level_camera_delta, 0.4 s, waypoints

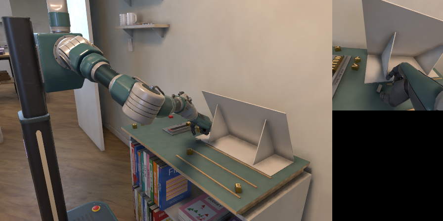R 158 451 993, -3 93 37, 99 -1 12, 22, tips 15 21 124, 15 73 125, 7 44 74, -10 40 66, -21 39 60. Base. Camera 569, 0 32 95, 100 1 0

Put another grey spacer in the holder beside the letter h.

R498541516500499500501t500500500i500500500m500500500r500500500l500500500 B500500500
